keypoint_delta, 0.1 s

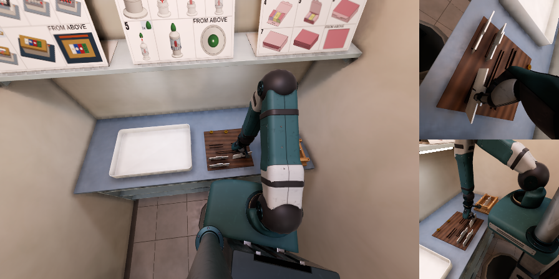R 217 875 391, 59 81 4, -78 55 29, 0, tips 33 36 125, 20 43 119, 5 36 71. Base. Camera 964, 0 88 48, 100 0 0

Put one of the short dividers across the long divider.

R500468501500499499500499499t497502500i500498499m500500500 B500500500
